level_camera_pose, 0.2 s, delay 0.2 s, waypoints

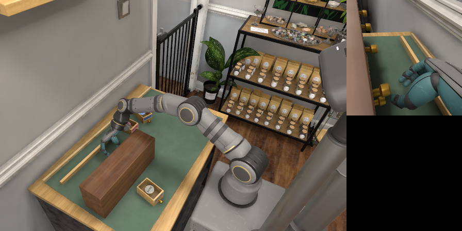R -206 878 697, 23 89 -38, -96 16 -21, 27, tips 12 20 104, 17 59 106, 4 59 105. Base. Camera 939, 5 68 74, 100 -7 0
R449719424523589462404516479027t500500500i500500500m500500500 B500500500

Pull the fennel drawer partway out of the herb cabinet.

R453719430525594475412511454018t500503499i500497499m500499500
